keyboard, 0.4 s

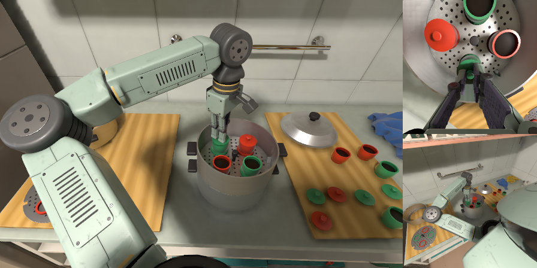R 57 382 406, 0 100 0, -64 0 -77, 12. Base. Camera 560, 0 69 72, 100 0 0

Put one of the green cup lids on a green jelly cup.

> f5 z16
